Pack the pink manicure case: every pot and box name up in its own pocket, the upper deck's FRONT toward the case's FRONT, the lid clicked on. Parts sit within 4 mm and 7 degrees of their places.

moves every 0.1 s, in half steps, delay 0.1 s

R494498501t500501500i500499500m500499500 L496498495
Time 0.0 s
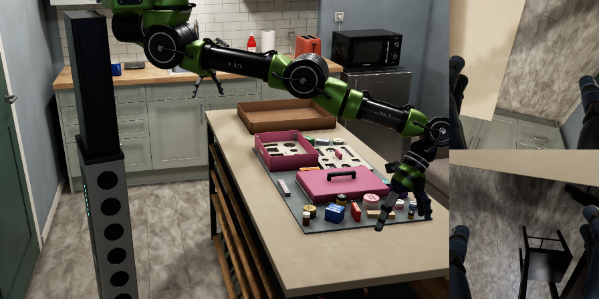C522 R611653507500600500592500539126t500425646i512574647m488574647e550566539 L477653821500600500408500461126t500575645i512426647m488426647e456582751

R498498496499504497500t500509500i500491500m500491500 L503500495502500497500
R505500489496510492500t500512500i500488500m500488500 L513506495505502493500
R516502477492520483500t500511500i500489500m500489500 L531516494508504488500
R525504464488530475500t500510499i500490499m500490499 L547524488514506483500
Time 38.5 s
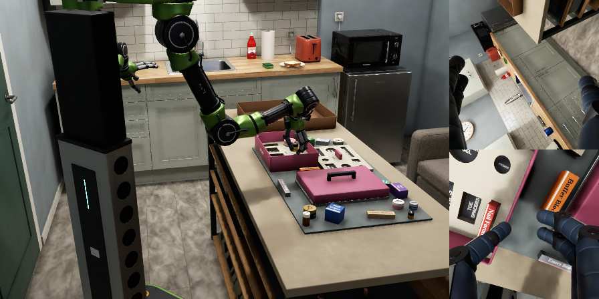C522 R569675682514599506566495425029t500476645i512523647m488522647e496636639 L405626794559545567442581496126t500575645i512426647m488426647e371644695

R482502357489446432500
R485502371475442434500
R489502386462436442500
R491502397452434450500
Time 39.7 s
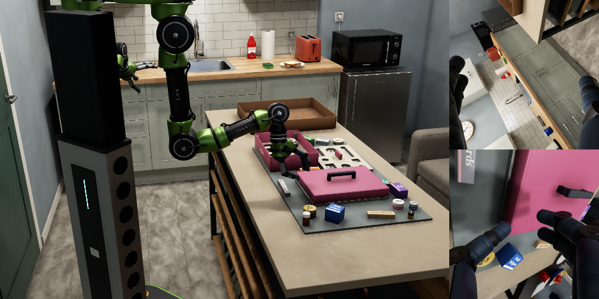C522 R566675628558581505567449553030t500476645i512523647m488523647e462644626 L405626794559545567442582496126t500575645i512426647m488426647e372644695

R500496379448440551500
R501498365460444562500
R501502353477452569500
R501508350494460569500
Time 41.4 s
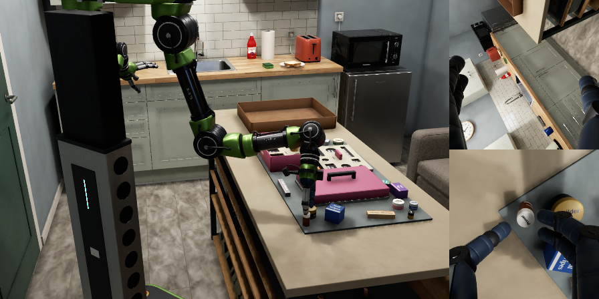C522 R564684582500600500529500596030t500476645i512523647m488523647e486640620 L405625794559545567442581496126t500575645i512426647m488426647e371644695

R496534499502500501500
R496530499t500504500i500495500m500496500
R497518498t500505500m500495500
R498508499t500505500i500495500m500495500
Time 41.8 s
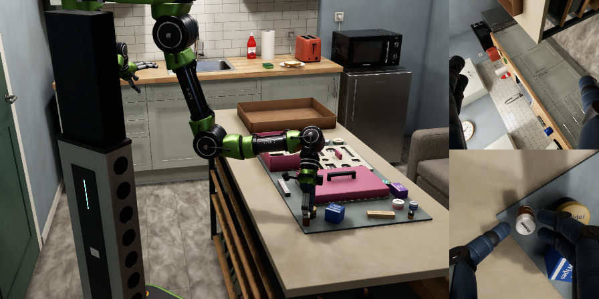C522 R564689583500600500529500596028t500477645i512522647m488522647e486640620 L405626794559545567442581496126t500575645i512426647m488426647e372644695

Rt500505500i500494500m500495500
Rt500505500i500495500m500495500
Rt500505500i500494500m500495500
Rt500501499i500498499m500499499
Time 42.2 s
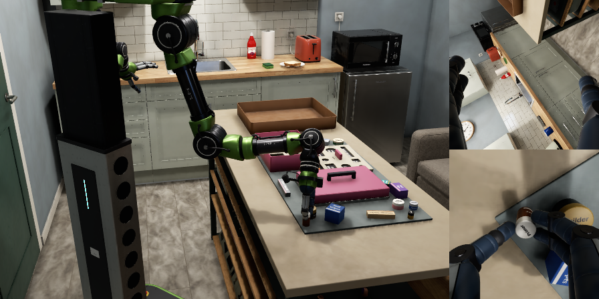C522 R564691583500600501529500596018t500482646i512516647m488517647e486640620 L405626794559545567442581496126t500575645i512426647m488426647e371644695

Rt500504498i500496498m500497498
Rt500508496i500494497m500495497
Rt500510497m500493498
R498496499t500509497i500494498
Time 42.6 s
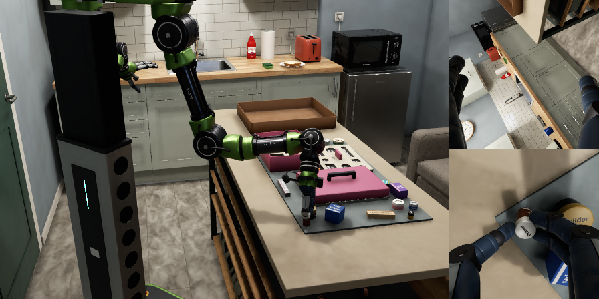C522 R564691583500600500529500596015t500483645i512515647m488516646e486640620 L405626794559545567442581496126t500575645i512426647m488426647e371644695

R497482501
R498462503500498500500i500493498
R501430520500492500500
R504404544500484500500
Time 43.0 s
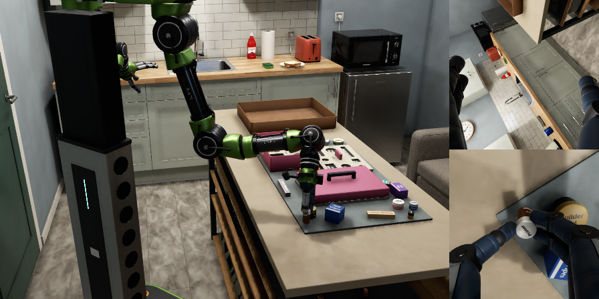C522 R564687583500600500529500596014t500484645i512515647m488516647e486640620 L405626794559545567442581496126t500575645i512426647m488426647e372644695

R508396581500470500500
R512406610500460500500
R515434634500452500500
R517462648500446500500
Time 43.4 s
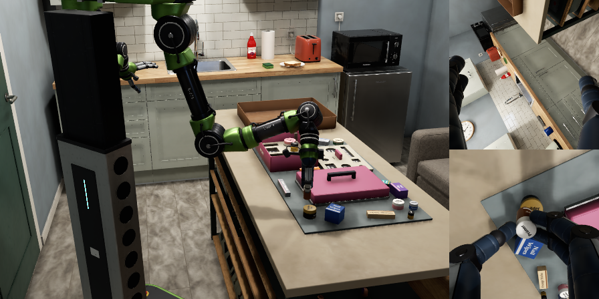C522 R566670597500600500511500599014t500484645i512515647m488516647e486640623 L405626794559545567442581496126t500575645i512426647m488426647e372644695

R517484655500444500500
R518494658502442501500
R518498658503444499500
R518498658503444499500
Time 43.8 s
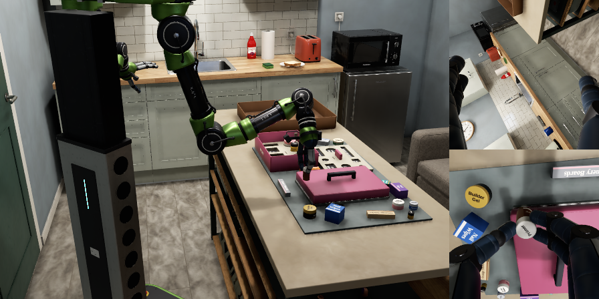C522 R570667624500600499477501597014t500484645i512515647m488516647e486641629 L405626794559545567442581496126t500575645i512426647m488426647e371644695

R519498656503444499500
R519498656503442499500
R519500656501442498500
R520500659501442498500
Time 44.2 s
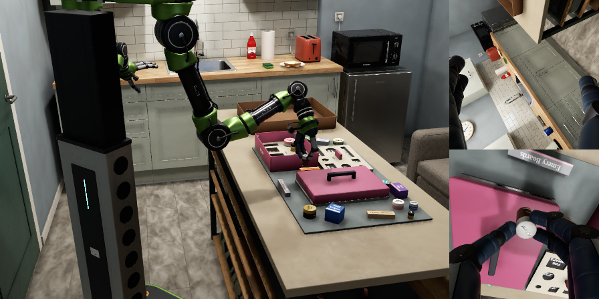C522 R574667651500600500446500584014t500484645i512515647m488516647e488640636 L405626794559545567442581496126t500575645i512426647m488426647e371644695

R518500658500444500500
R519498656502444501500
R520500654503444499500
R519506649503446499500
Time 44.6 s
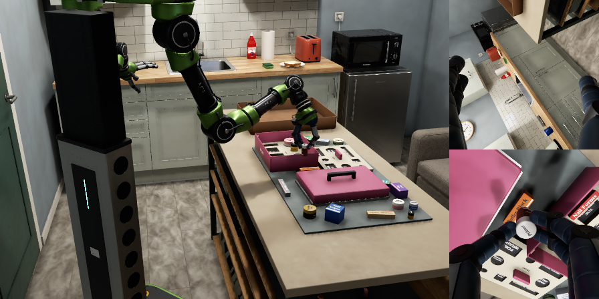C522 R577667675500600499424501565014t500484645i512515647m488516647e492636645 L405626794559545567442581496126t500575645i512426647m488426647e371644695

R515524627503454499500
R510544599503464499500
R507566561503476499500
R504574529
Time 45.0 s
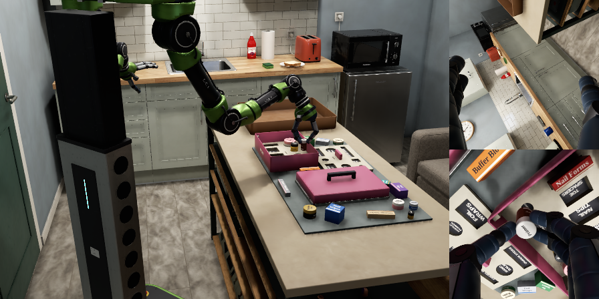C522 R580671699500600499408500540014t500484645i512515647m488516647e497632654 L405626794559545567442581496126t500575645i512426647m488426647e371644694

R502564508
R499546497
R499524497
hold
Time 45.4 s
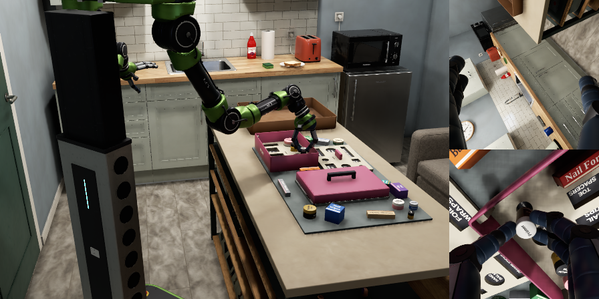C522 R581682703500600500406500535014t500484645i512515647m488516647e497632655 L405626794559545567442582496126t500575645i512426647m488426647e371644694

hold
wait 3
R498498496
R499498494
Rt500507497i500493497
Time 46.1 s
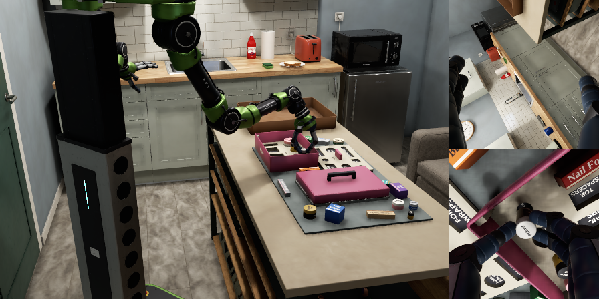C522 R581684703500600500406500535014t500484645i512515647m488516647e497632655 L405626794559545567442582496126t500575645i512426647m488426647e371644694

hold
hold
hold
R497500498502500501500
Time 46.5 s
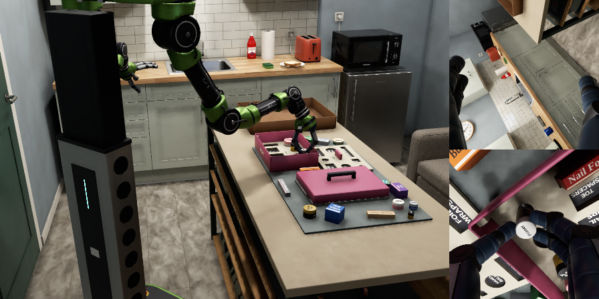C522 R581684702500600500406500535014t500484645i512514646m488516647e497632655 L405626794559545567442582496126t500575645i512426647m488426647e371644694

R497502498502500504500
R497504498
R499506497502498504500
R499510497
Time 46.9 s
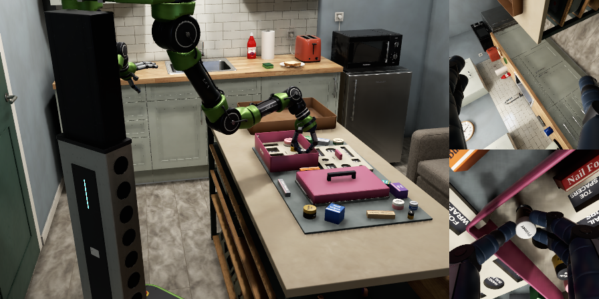C522 R581684702498600501406498535014t500484645i512514646m488516647e497632654 L405626794559545567442582496126t500575645i512426647m488426647e371644694

R498514499
R498520499
R497524498
R497520498
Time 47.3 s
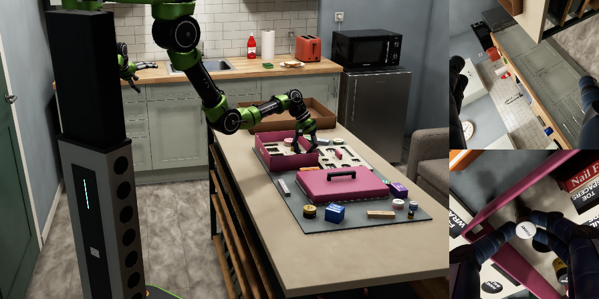C522 R581687702497600502406497534014t500483645i512514646m488516647e497632654 L405626794559545567442582496126t500575645i512426647m488426647e371644694

hold
hold
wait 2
Rt500503499i500497499m500496499
Rt500501500i500499500m500499500
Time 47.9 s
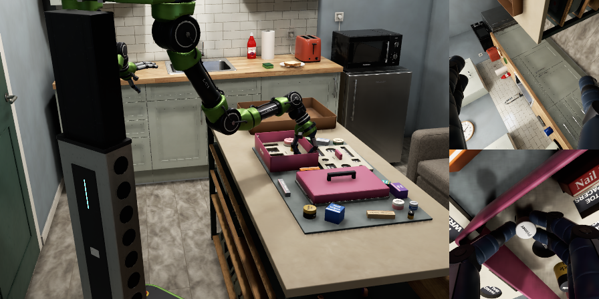C522 R580689702497600502406497534014t500483645i512514646m488516647e497632654 L405626794559545567442582496126t500575645i512426647m488426647e371644694

Rt500499500i500502500m500502500
Rt500497500i500503500m500503500
Rm500503500
Ri500502500
Ri500503500
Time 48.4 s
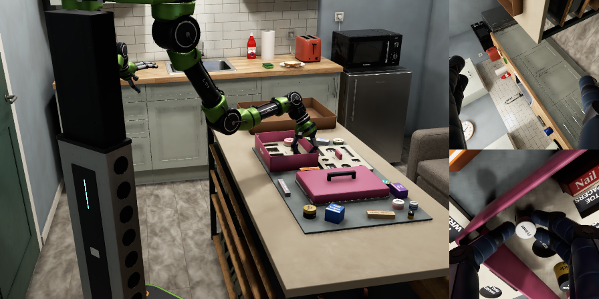C522 R580689702497600502406497534020t500480645i512517647m488519647e497632654 L405626794559545567442582496126t500575645i512426647m488426647e371644694

Rm500501500
R499490497t500499500
R499476494501498498500
R501452488501496498500t500491501i500508500m500508500
R501430481500490500500t500483501i500517500m500516500
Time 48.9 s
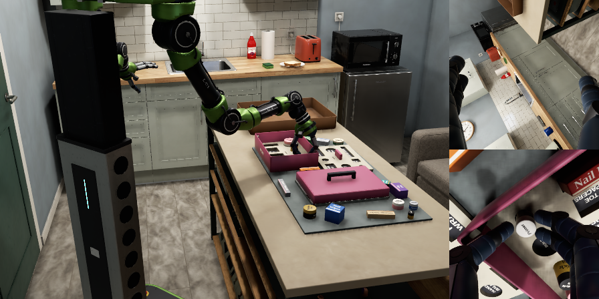C522 R581688702497600502406497534023t500479645i512520647m488520647e497632654 L405626794559545567442582496126t500575645i512426647m488426647e371644694

R501424474500486500500t500476500i500524500m500524500
R502440470498484499500t500474500i500527500m500527500
R501464467498482499500
R502484465498482499500m500511499
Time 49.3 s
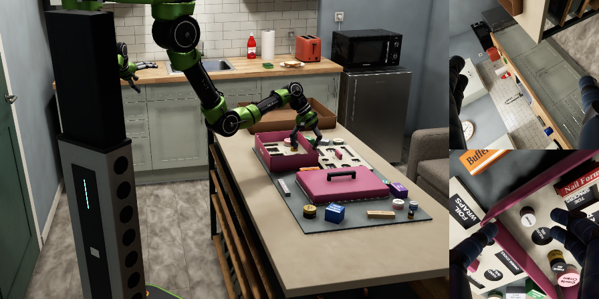C522 R581678699498600502404497529061t500460646i512538647m488538647e496633652 L405626794559545567442582496126t500575645i512426647m488426647e371644694

R502494465498482499500
R502498465498482499500
R502498465500482500500
R502500465501482498500
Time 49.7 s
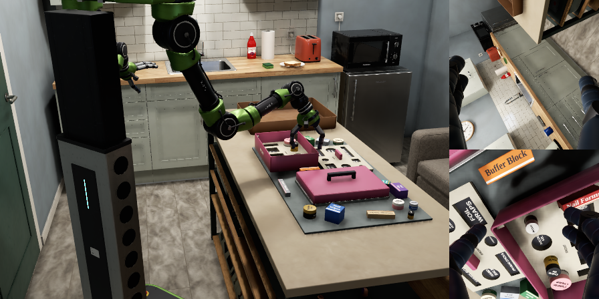C522 R582675693498600501401498517089t500446646i512553647m488553647e494635648 L405626794559545567442582496126t500575645i512426647m488426647e371644695

R501498467501482498500
R502500465499482497500
R502498465498480499500
R502498465498480499500
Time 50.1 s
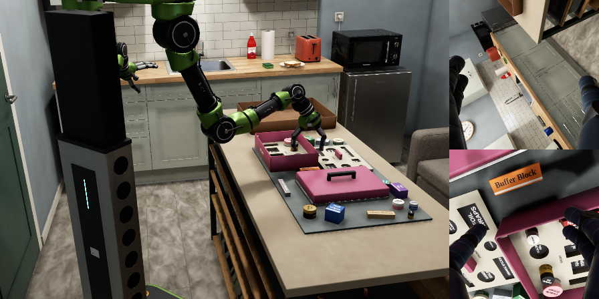C522 R582675687499600501400499506090t500446646i512553647m488553647e492637645 L405626794559545567442582496126t500575645i512426647m488426647e371644695

R502498465500482500500
R501498467501482498500
R501498467501484498500
R500498471499484497500
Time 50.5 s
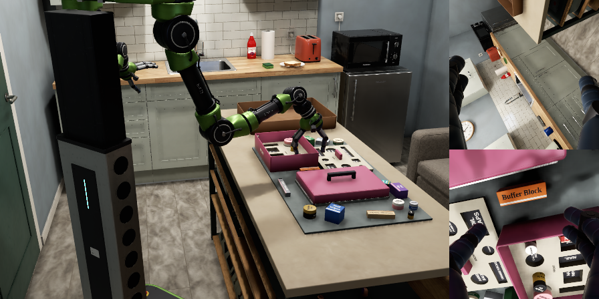C522 R583675681499600500400499495090t500446646i512553647m488553647e490638641 L405626794559545567442582496126t500575645i512426647m488426647e371644695

R500508476498486499500
R500518483
R500536490500494500500
R499554494
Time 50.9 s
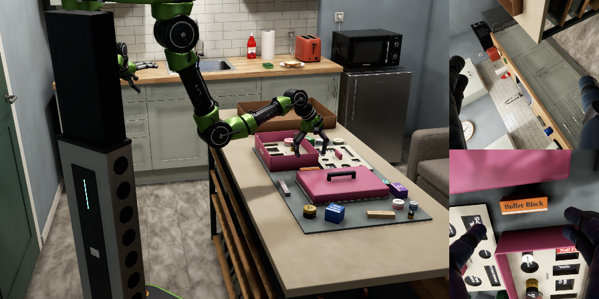C522 R583676677500600500401500486090t500446646i512553647m488553647e489639639 L405626794559545567442582496126t500575645i512426647m488426647e371644695

R498560496
R498550499
R498532499
hold
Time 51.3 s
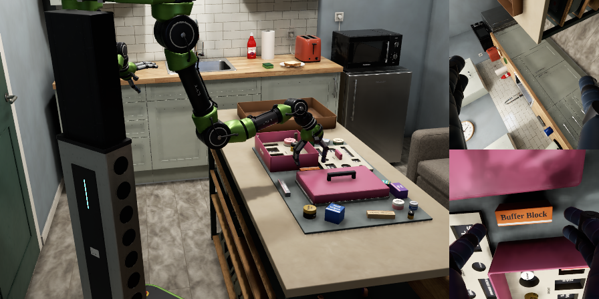C522 R583686676500600500401500485090t500446646i512553647m488553647e487639638 L405626794559545567442581496126t500575645i512426647m488426647e371644695

hold
hold
hold
R498512499500502500500
R498526499
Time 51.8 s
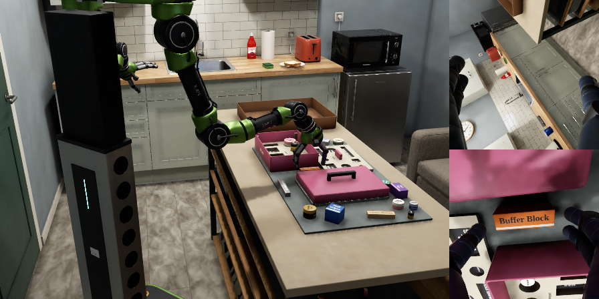C522 R583688676500600500401500485090t500446646i512553647m488553647e487639638 L405626794559545567442582496126t500575645i512426647m488426647e371644695

R498532499
R499528497t500503500i500496500m500496500
R499518497t500504500m500495500
Ri500496500m500495500
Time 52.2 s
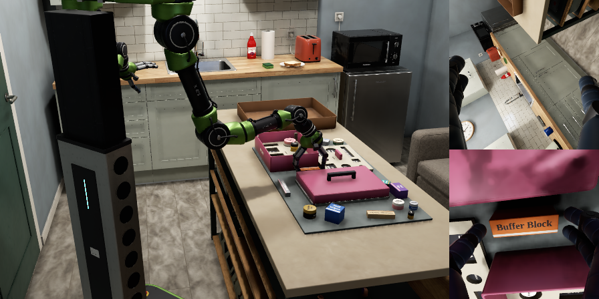C522 R583692676500600500401500486089t500447646i512553647m488553646e487639638 L405626794559545567442581496126t500575645i512426647m488426647e371644695

Rt500504500i500495500m500495500
Rt500504500m500495500
Rt500504500i500495500m500495500
Rt500499500i500495500m500499500
Rt500500499i500499500m500499500
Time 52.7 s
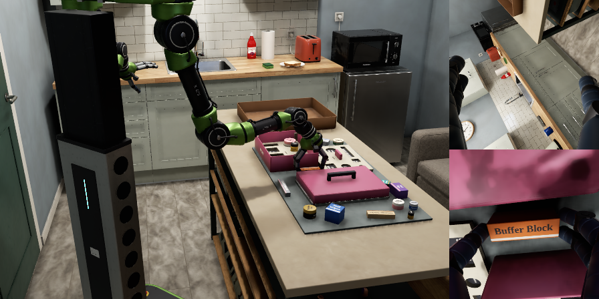C522 R583694676500600500401500486078t500452646i512546647m488546646e487639638 L405626794559545567442582496126t500575645i512426647m488426647e371644695

Rt500504500i500498500m500497500
Rt500507500i500498500m500495500
R497494501500502500500t500507500i500497500
R496480499500508500500i500496500m500495500
R491462499500520500500m500494500
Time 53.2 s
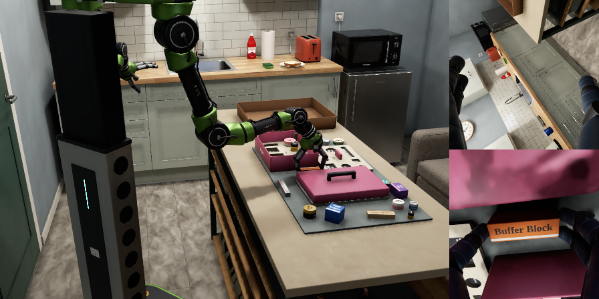C522 R583693676500600500401500486076t500452645i512546647m488546646e487639638 L405626794559545567442581496126t500575645i512426647m488426647e371644695

R485434497500538500500i500495500
R479414495500558500500
R473420494500574500500
R470444494500584500500
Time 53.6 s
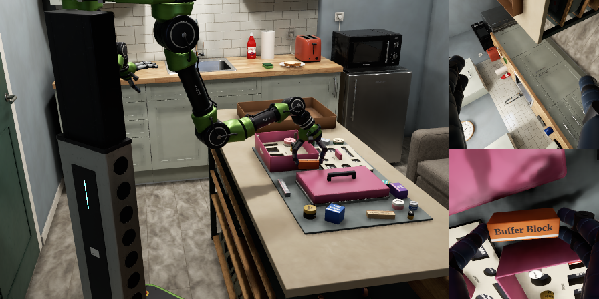C522 R581682676500600500401500511075t500453645i512545647m488545647e487639639 L405626794559545567442581496126t500575645i512426647m488426647e371644695

R468472493500588500500
R468488493500588500500
R468496493500588500500
R470498494500588500500
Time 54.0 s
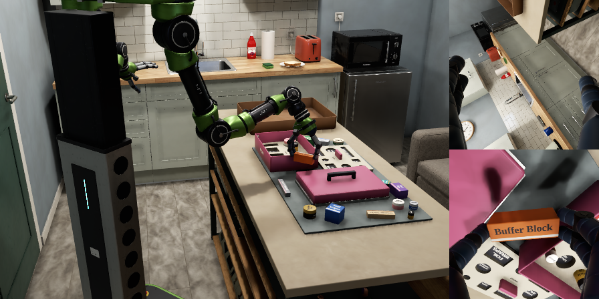C522 R575677675500600500419500559075t500453645i512545647m488545647e488639642 L405626794559545567442582496126t500575645i512426647m488426647e371644695

R470498494500590500500
R468498493501588498500
R467498492507578490500
R466498493513566477500
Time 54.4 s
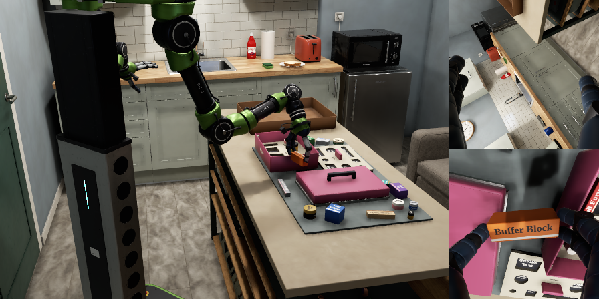C522 R570677674502600501460500592075t500453645i512545647m488545647e490637644 L405626794559545567442581496126t500575645i512426647m488426647e371644695

R462500491523556467500
R462500491530554463500
R464500490539558464500
R465500491544562467500
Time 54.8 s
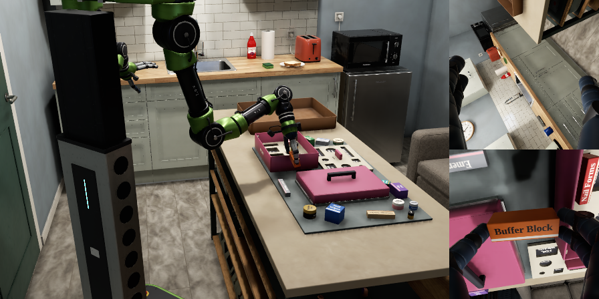C522 R565677673522597511493491599075t500453645i512545647m488545647e482640640 L405626794559545567442582496126t500575645i512426647m488426647e371644694

R468500490550568473500
R470502491555572480500
R470502491557576488500
R471500492557578495500
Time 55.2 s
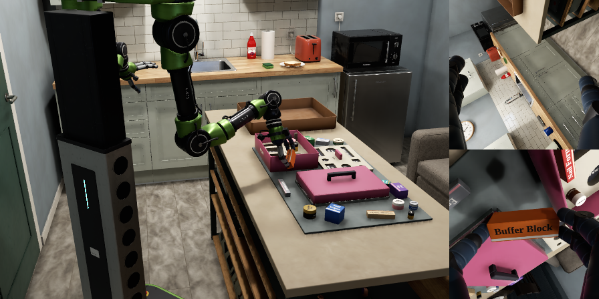C522 R560677672545586524529460587075t500453645i512545647m488545647e470643632 L405626794559545567442582496126t500575645i512426647m488426647e371644695

R476498493557578502500
R477500494555578508500
R477500494552578516500
R479500495550580522500
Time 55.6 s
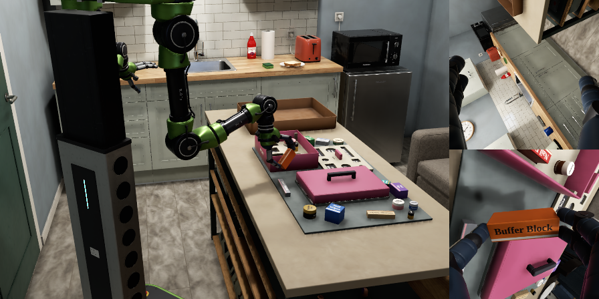C522 R556677672556578528562438548075t500453645i512545647m488545647e462644627 L405626794559545567442582496126t500575645i512426647m488426647e371644695

R480500494547580530500
R480498494545578533500
R479498495542576538500
R477498494538576543500
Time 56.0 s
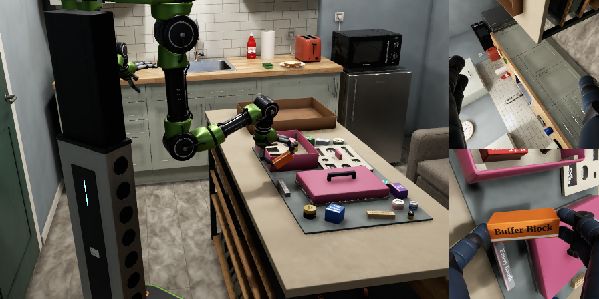C522 R553677671555580523583444496075t500453645i512545647m488545647e459644626 L405626794559545567442582496126t500575645i512426647m488426647e371644695

R477498494532576549500
R476496493527576553500
R475496495519572554500
R473496496511568554500
